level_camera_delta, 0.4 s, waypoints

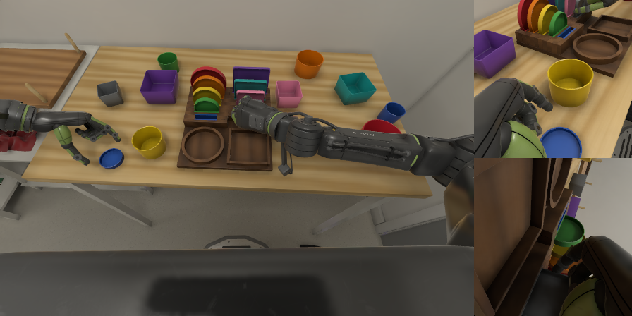R 38 445 408, 5 46 89, -100 1 5, 40, tips 15 9 124, 14 84 125, 6 45 63, -10 42 56, -22 42 51. L -352 454 281, 41 84 -36, -67 1 -74, 52, tips 15 -1 124, 15 -92 125, 6 -44 74, -10 -40 66, -22 -39 60. Base. Head -1 61. Camera 508, 0 87 49, 100 0 0

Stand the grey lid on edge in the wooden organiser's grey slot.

R500507503490500501486t500504500i500495500m500500500r500500500l500500500 L500500500500500500499t500500500i500500500m500500500r500500500l501500500 B500500500 E501500
